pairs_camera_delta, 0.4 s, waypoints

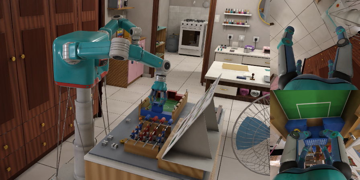R 122 78 1530, -13 99 4, 37 9 -93, 35, tips 0 -24 123, 25 0 123, 0 25 123, -26 0 123. L -6 -227 2121, -5 94 33, -19 32 -93, 126, tips 0 73 123, 73 0 123, 0 -73 123, -73 0 123. Base. Camera 675, 4 -94 -33

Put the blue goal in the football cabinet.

R: position x=+0 y=+13 z=+5 rotation rx=+0.0 ry=+0.0 rz=-0.1 grip=+1 thumb thumb_x=+0 thumb_y=+1 thumb_z=+0 index index_x=+0 index_y=+0 index_z=+0 middle middle_x=+0 middle_y=+0 middle_z=+0 ring ring_x=+1 ring_y=+0 ring_z=+0 | L: position x=+0 y=+0 z=+0
